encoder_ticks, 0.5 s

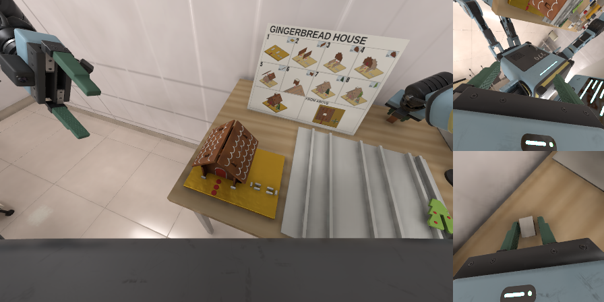R joints 116 53 -107 47 -114 52 65, 658 -682 29, 38 -53 -76, -83 -56 -2, 38. L joints 134 60 -99 91 -20 102 29, 408 259 249, -59 -65 -48, 10 -65 75, 110. Torso joints 397. Base. Head 0 54. Camera 191 0 431, 59 0 -81, 0 -100 0
3371,2656,830,2581,746,2642,2786,38,3575,2727,918,3080,1818,3213,2383,110,397,0,0,2048,2048,2663

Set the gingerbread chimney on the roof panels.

3370,2654,831,2578,748,2644,2782,0,3575,2727,918,3080,1818,3213,2384,110,397,0,0,2048,2048,2663
